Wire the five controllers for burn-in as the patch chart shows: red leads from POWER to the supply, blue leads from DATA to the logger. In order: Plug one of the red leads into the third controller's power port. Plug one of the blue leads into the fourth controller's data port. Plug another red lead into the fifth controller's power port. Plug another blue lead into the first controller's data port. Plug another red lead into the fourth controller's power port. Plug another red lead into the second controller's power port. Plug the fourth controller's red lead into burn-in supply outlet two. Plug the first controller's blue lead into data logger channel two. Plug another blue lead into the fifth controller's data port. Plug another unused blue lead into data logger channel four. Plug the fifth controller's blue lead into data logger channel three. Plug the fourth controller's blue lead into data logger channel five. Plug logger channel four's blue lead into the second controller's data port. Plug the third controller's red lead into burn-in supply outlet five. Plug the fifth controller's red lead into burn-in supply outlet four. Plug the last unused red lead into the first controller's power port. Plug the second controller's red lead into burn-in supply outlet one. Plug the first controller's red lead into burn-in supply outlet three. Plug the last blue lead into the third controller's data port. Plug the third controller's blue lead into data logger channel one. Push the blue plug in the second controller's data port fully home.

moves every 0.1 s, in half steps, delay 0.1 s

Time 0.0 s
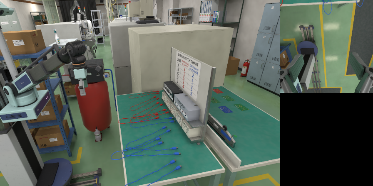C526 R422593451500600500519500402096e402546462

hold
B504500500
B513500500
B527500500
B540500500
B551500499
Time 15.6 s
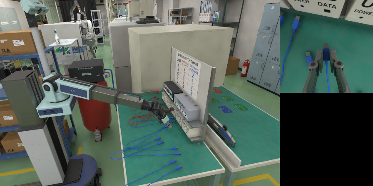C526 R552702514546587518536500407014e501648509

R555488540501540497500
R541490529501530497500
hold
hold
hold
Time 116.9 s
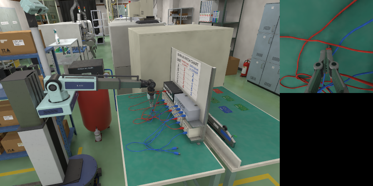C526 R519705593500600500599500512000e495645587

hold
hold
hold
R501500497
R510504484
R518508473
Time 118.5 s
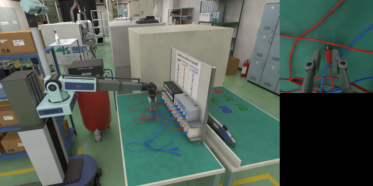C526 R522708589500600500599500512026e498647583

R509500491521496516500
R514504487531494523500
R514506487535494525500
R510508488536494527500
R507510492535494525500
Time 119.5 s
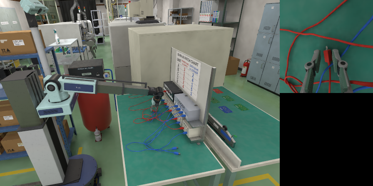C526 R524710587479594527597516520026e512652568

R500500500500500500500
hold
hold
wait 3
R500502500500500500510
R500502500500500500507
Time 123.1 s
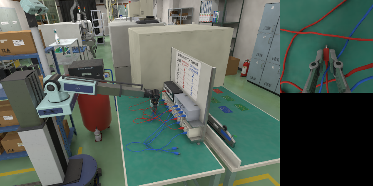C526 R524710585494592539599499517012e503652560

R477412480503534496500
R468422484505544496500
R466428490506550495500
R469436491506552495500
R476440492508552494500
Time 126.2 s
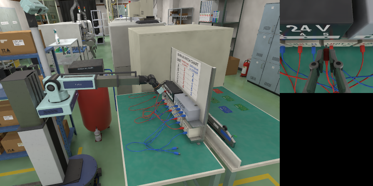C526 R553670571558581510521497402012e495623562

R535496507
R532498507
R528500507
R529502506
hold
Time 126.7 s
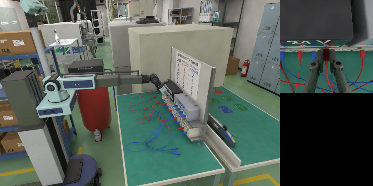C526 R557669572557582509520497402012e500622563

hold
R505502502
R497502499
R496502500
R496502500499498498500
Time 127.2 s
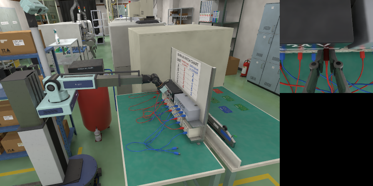C526 R558669572558581510520497402012e500622564

hold
hold
hold
R497502499501500502512
hold
hold
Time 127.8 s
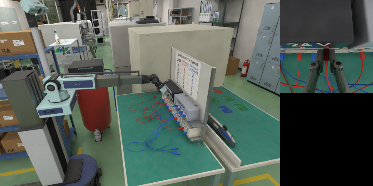C526 R558669572559581510521497402012e500622564

hold
hold
hold
R489486501
R470464503500498500500
R445452520498494501506
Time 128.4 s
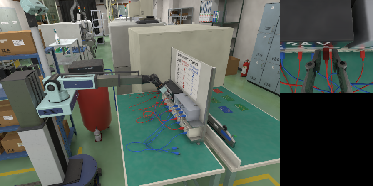C526 R557669572558581510521497402024e499621563

R422458549499490503500
R407474579500484504500
R402490599499480507500
R404504609499478507500
R409518614499478507500
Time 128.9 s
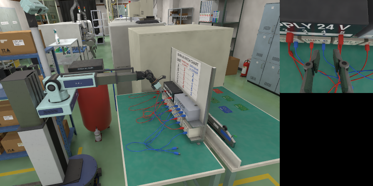C526 R544662582556582513527497404030e487616570

R415530617499478507500
R418540620499478507500
R432554616499478507500
R449574610501476506500
R477596594501478506500
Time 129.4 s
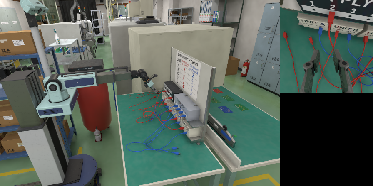C526 R527668604549585520541498409030e475619585

R506614577501480506500
R525616557501482506500
R534608541500486504500
R528582526500490504500
R517550516
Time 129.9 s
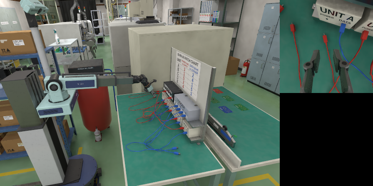C526 R527688618543586526553499415030e479636595

hold
R504508503500498500500
hold
hold
hold
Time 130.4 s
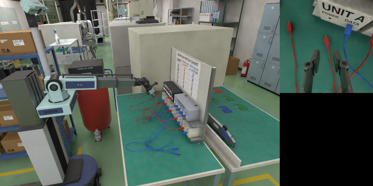C526 R529694620542587527555500416030e482641596

R510522506500504500500
R520546515500510500500
R533568522502514499500
R538578524501514497500
R536574523
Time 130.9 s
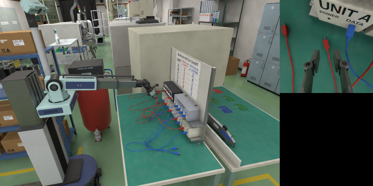C526 R533702623543586525550500414030e486648600

R531564518500506500500
R522544514500504500500
R513528509
hold
hold
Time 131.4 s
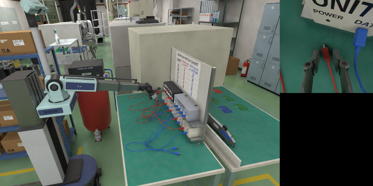C526 R537711626545586524548500412030e489656603

hold
R500500500500500500470
hold
hold
hold
hold
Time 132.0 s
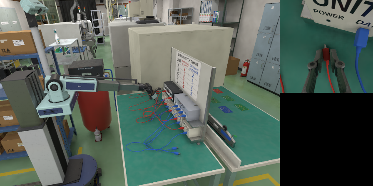C526 R537711626545586524548500412014e489656603

hold
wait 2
R488468493
R474436488500502500500
R455400482500506500500
R443380479500510500500
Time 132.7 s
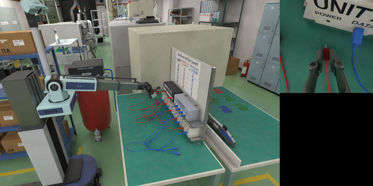C526 R534704624545586524547500412014e486650602

R440368469500514500500
R445362460500516500500
R458362445500518500500
R471366432500518500500
R495382413498520501500
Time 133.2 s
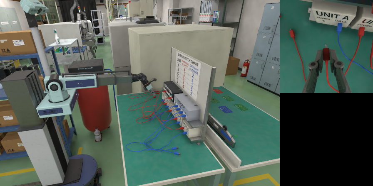C526 R525681617547586520539500408014e476632598

R521400396498520501500
R548422383500520500500
R567444378500518500500
R584474381500518500500
R596506391500516500500
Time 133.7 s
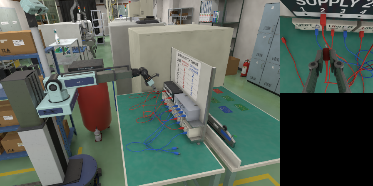C526 R531663597548586513527500404014e478615585

R595532411500514500500
R584544435500510500500
R557536461
R531522481
R512508492
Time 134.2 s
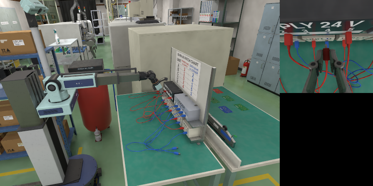C526 R547669583549587510519500402014e494619573

hold
hold
hold
R512500503498498496500
R525500506497498495500
R535500507
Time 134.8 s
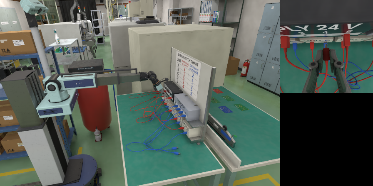C526 R549669582550586510519500402014e496620572

R537500508498498496500
R535500507
R531500505
R529500506
R529502506
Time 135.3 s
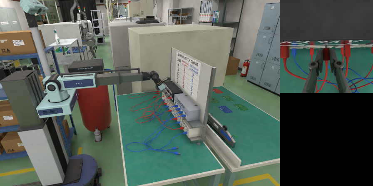C526 R554669584551586509520498402014e501620574

hold
hold
R505502502
R498502501
R496502500
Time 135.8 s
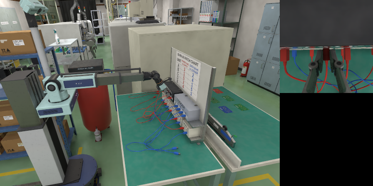C526 R556669584550586509520498402014e503620574

hold
hold
R497502499500500500510
hold
hold
hold
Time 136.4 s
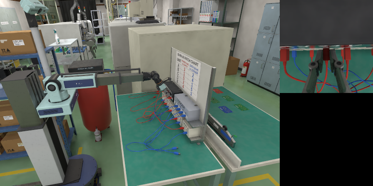C526 R556669584552585509520498402014e502620574

hold
hold
R490486503
R475460508
R458450532501500502508
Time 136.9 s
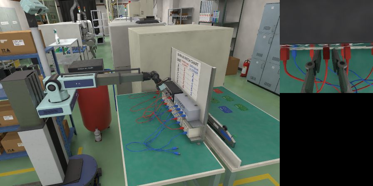C526 R555669584552585509520498402024e501620574

R450456571503500501500
R451476609
R454494634504498503500
R461508644
R466520645504498503500
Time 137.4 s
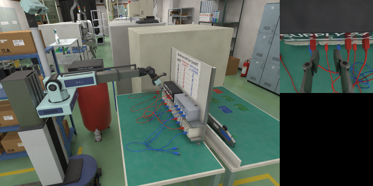C526 R545663603550586511521500402032e493614590

R474534646505500502500
R480544646
R484550646505500502500
R486552645
R488554644504498503500
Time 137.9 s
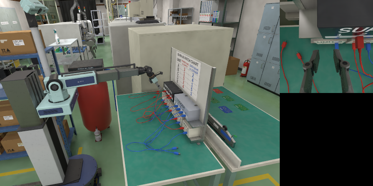C526 R541670628550586513521503402032e490619608

R487556642
R487556642504498503500
R488556644
R488556644505500502500
R488556644
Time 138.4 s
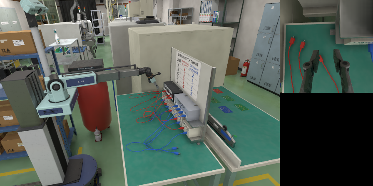C526 R538681658548586515521505402032e490630637

R488554644505500502500
R487556642
R487554633
R491546618503498501500
R491534591
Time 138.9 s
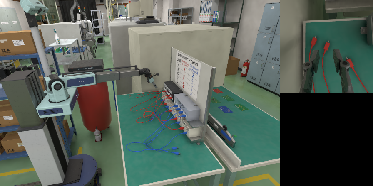C526 R536692685547586517521507403032e489639660

R496520555
hold
hold
hold
hold
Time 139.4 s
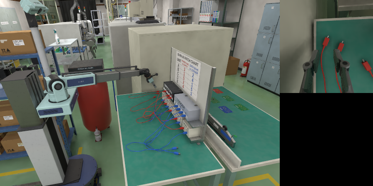C526 R535694691547586518522508403032e489642666

R512522505503502501500
R524544508504506500500
R536568514505508502500
R541576516507508501500
R538572515
R533562513
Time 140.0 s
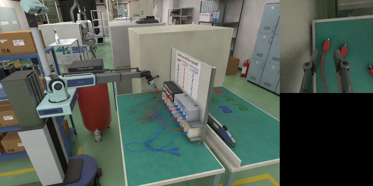C526 R540702693547586518519510402032e493649668

R525542510
R514526506500502500500
hold
hold
hold
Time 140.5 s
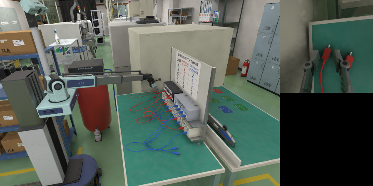C526 R544711695548586519517512402032e498657670

R500500500500500500468
hold
hold
hold
hold
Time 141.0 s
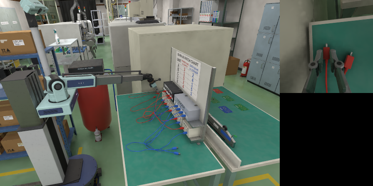C526 R544710695548586519517512402014e498657670

hold
R488476490
R477450476
R469432442497498499500
R466432408496498500500
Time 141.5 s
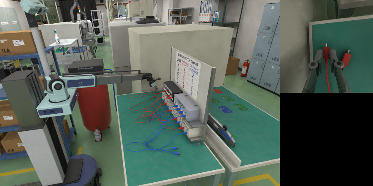C526 R542707693548586518517512402014e496655668

R470444379493496499500
R474454364493496499500
R476462356493496499500
R478468355493496499500
R485478351491498500500
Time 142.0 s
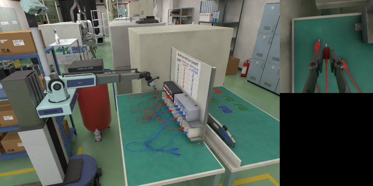C526 R537696667548586516520507402014e489643644

R490490351491498500500
R500506349491498500500
R507520354493498499500
R511526368495498498500
R513526389495498498500
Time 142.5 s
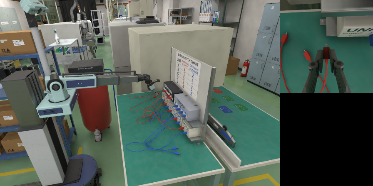C526 R536696641548587513521503402014e487642625

R508518425
R505510460
hold
hold
hold
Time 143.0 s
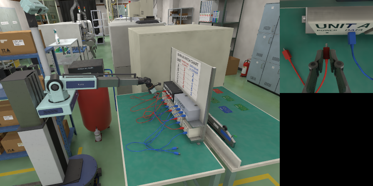C526 R538699630548587511522501402014e488645613

hold
R514496502502500499500
R529494504504500498500
R538494504
R538496506
R536498505
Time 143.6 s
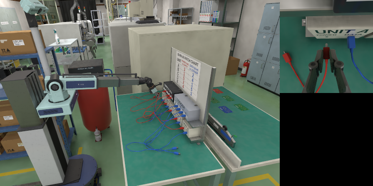C526 R541698630549586512522502402014e491645613

R534500506
R529500504
R527500505
R524500504
R520502504
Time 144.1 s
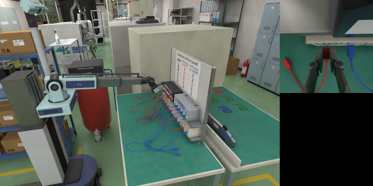C526 R546698631547587512522502402014e497645614

R505502502500498496500
R496500500
hold
R496500500501500497500
R496500500
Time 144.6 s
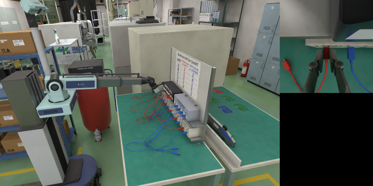C526 R546698631549586513522502403014e496645614

hold
hold
R496500500500500500510
hold
hold
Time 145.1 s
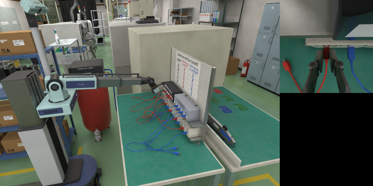C526 R546698631550586513522502402014e495645614

hold
hold
hold
R497496499
R482476500500496500500
R464456504500492500500
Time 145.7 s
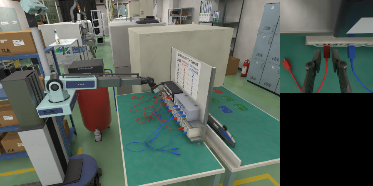C526 R546698631550586513522502402024e495645614

R449456523498478501500
R441470544498466501500
R441490562498456501500
R443500570498452501500
R444506572498450501500
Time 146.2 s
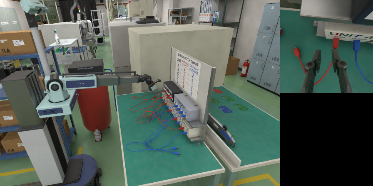C526 R536692637546586520539501408024e487640615

R444508572498448501500
R447510570500450500500
R451508564500454500500
R466506545500468500500
R481502525
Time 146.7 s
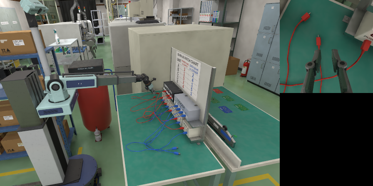C526 R526694650538587533566500425024e482641620

hold
R497500504
hold
hold
R510524511500504500500
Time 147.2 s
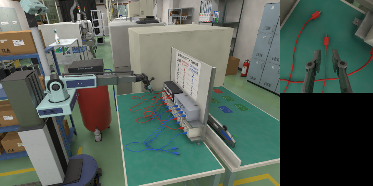C526 R524694652536587535570500429024e482641621

R519546520500510500500
R528570531500514500500
R532580533500516500500
R531574532
R527564524
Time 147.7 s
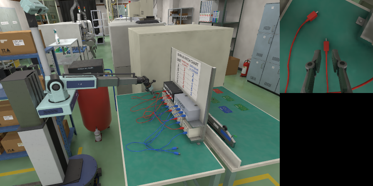C526 R528704657538587533565500424024e485648625

R520546517
R513528509
R504514505500502500500
R503506501
hold
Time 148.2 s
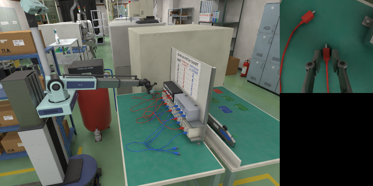C526 R531711659539587532564500423024e488656629

R501500502500500500476
hold
R500500500
R500500500
hold
hold
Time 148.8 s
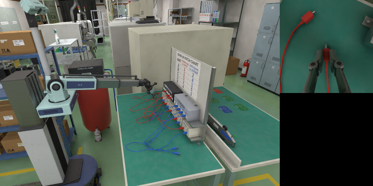C526 R531711660539587532563500423014e488657630

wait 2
R492472488
R486442476500504500500
R491414449500512500500
R503402425500522500500
R519400406500532500500
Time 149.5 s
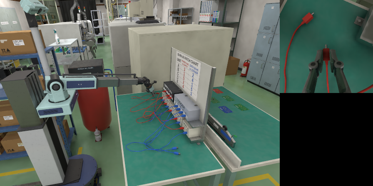C526 R530703655540587531561500421014e486651627

R527402396500538500500
R533404390499540498500
R534406388500540500500
R536406387500540500500
R534406388500540500500
